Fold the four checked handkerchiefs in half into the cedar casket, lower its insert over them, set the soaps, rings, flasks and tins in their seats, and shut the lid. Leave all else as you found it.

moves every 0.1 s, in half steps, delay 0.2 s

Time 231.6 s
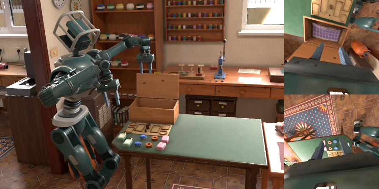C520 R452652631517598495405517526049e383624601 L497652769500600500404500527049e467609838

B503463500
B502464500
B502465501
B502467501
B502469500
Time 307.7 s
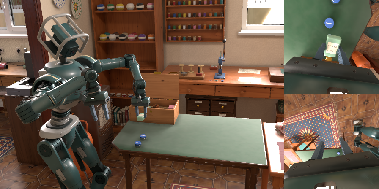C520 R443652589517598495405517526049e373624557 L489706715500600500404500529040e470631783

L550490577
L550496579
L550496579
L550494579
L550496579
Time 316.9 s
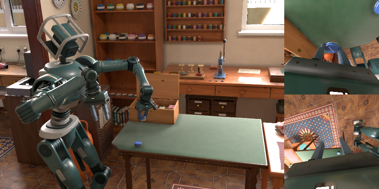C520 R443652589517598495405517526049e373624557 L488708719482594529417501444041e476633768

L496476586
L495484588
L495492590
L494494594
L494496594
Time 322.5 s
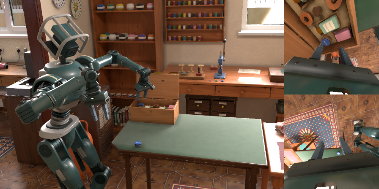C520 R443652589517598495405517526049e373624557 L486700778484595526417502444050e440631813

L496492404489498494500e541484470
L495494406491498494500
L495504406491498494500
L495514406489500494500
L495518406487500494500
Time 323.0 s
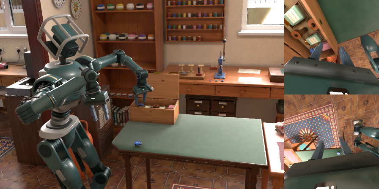C520 R443652588517598495405517526049e373624557 L485699753489598518418502442054e450628806

L496520404489500492503
L496518404489500492500
L497518406489500492500
L497520408489500494500e542504442
L497520406487500494500
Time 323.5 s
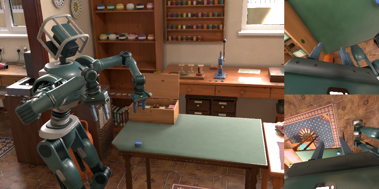C520 R443652588517598495405517526049e373624557 L484704728496600509418501442057e463629793

L496518404487500492500
L495518408489500492500
L497522408489500492500
L495528408489500492500
L494534414491500494500e522524427
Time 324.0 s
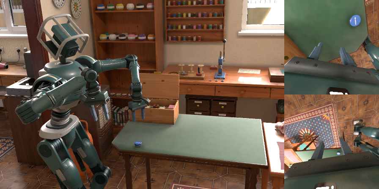C520 R443652589517598495405517526049e373624557 L483709703502600499419501442057e473632777

L494540414491500494500e519526424
L494544416491500492500e514528427
L495546422491500494500
L497546447
L498548473
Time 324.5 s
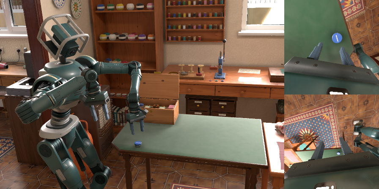C520 R443652588517598495405517526049e373624557 L481719680508599491419501442057e478638758

L499532494
hold
hold
hold
hold
L502514502
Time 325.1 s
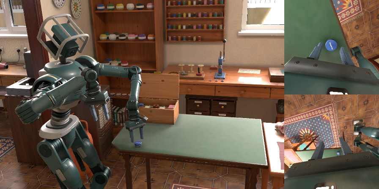C520 R443652589517598495405517526049e373624557 L481727675508599489419500442057e478645750

L500528502500500498497
L498536502
L500534502500500500500
L500520502
L500508500
hold
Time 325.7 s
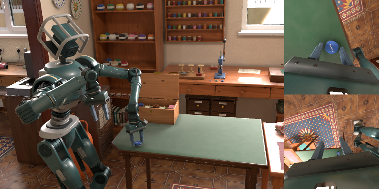C520 R443652588517598495405517526049e373624557 L481733675509599489419501442054e478648749

hold
L500500500500500500495
hold
L500500500500500500495
hold
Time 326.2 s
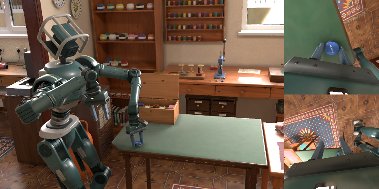C520 R443652589517598495405517526049e373624557 L481734675509599489419501442049e478649749

L500500500500500500495
hold
L500500500500500500495
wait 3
L502478502
L503454507
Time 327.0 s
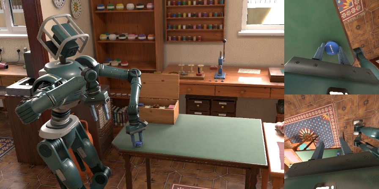C520 R443652589517598495405517526049e373624557 L481734675509599489419501442041e478649749

L506432511
L511424516
L525436535e501454543
L537458555
L546468566
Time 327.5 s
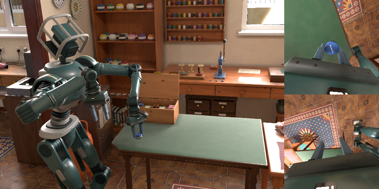C520 R443652589517598495405517526049e373624557 L483720678509599489419501442041e479642754

L548468567
L547468569502502500500
L546468566
L548468567
L547468569
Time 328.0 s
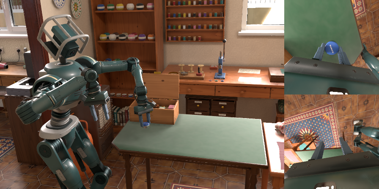C520 R443652589517598495405517526049e373625557 L495711695508599489418501443041e476635770

L547468569e476480547
L547470569e477480543
L545478568
L545488572
L548492575
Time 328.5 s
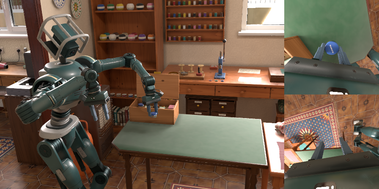C520 R443652589517598495405517526049e373624557 L507703713508599489418501443041e470630783

L546494575
L544494574
L544494574
L546496575
L546496575
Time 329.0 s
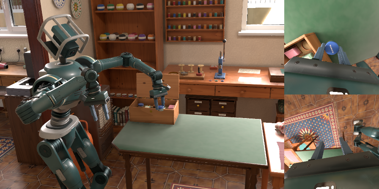C520 R443652589517598495405517526049e373624557 L520701733508599490418501443041e464630791

L542502574e493498507
L538510573
L533524566
L526538551
L515542529
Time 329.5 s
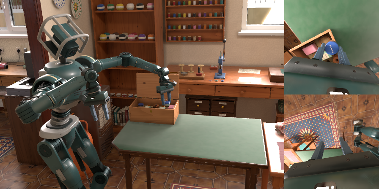C520 R443652589517598495405517526049e373624557 L531701753508599490418500443041e462631794

L507538509
L502522500
hold
L500500500
hold
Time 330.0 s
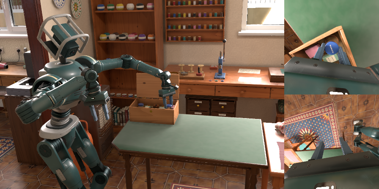C520 R443652589517598495405517526049e373624557 L534710758508599490418501443041e463635793

L500502500
L500510498
L501520496
L501526496
L501526496498500498500
L500526498
L500522500
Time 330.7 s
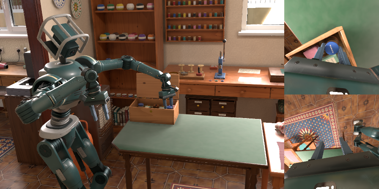C520 R443652589517598495405517526049e373624557 L534714758508599490418501443041e464636792

L500514500
L500506500
hold
hold
L502500498
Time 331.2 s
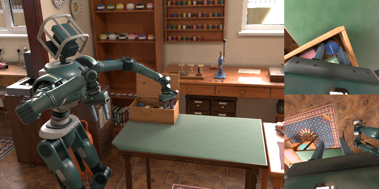C520 R443652589517598495405517526049e373624557 L534718758509599489418501443041e464638791

L502502498
L500504498
L500506498
L500506500
L500504500
L500504500
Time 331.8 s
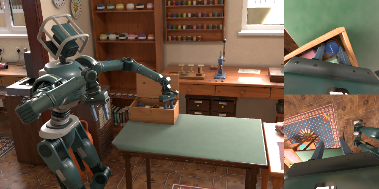C520 R443652589517598495405517526049e373624557 L534719757509599489418501443041e464639791

L500504500
hold
L500502500
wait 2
L500502500500500500510
L500502500500500500506
L500500500
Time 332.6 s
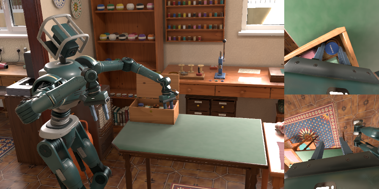C520 R443652589517598495405517526049e373624557 L534720757509599489418501443041e464639790

hold
hold
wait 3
L500488500
L500472502
L497452508
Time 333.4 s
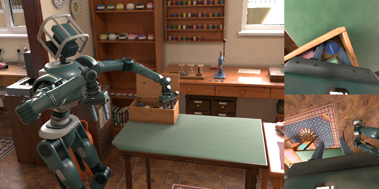C520 R443652589517598495405517526049e373624557 L534720757509599489418501443047e464639791

L491438515
L487432518
L484428522502496502497
Re500500500 L483428528502488502500e480468523
L484430534503480505496
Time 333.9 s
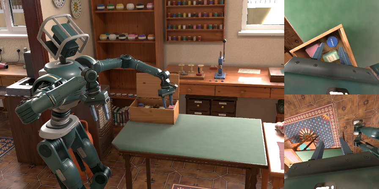C520 R443652589517598495405517526049e373624557 L533707760509599489418501443047e461634795

L482432537503474505500
L482434535503474505500
L485444530503478505500
L488458522503484505500
L494476513502490502500
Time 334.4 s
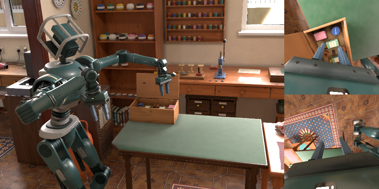C520 R443652589517598495405517526049e373624557 L528689768508599493430501429041e455628802

hold
hold
hold
L496482512500494502497
L490460525499486504494
